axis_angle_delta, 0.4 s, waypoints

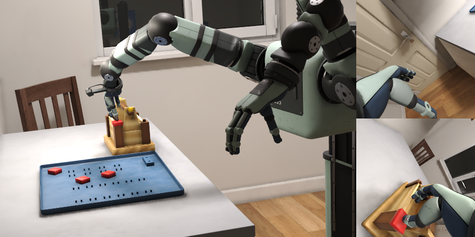R 385 -645 133, -15 -2 -99, -15 -99 5, 41, tips 11 12 104, 20 67 106, 5 66 105, -8 34 55. L 435 356 265, 0 0 -100, -100 0 0, 81, tips 13 10 103, 18 -89 104, 3 -89 105, -11 -90 102. Base. Camera 973 1257 554, -39 -90 -22, -91 41 -7

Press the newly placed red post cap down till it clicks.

right position: -0.1 0.0 0.5; rotation: -0.29 0.96 -0.05 0.8; gripper: 4.5; thumb: 0.9 -0.4 0.1; index: 0.0 0.0 0.0; middle: 0.0 0.0 0.0; ring: 0.0 0.0 0.0
left position: 0.2 -0.5 0.1; rotation: 0.95 0.30 0.02 0.3
base: 0.0 0.0 0.0
